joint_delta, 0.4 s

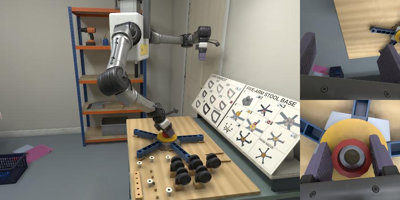R joints 12 62 -74 113 4 -31 -135, 294 -263 917, 42 34 -84, 62 -78 0, 55. L joints 84 36 -77 112 89 -100 75, 470 130 1311, 0 0 -100, 0 -100 0, 94. Torso joints 598. Base. Camera 383 -1243 1406, -19 94 -29, 98 20 1

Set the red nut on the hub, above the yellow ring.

R503498497500504492496513 B500500500
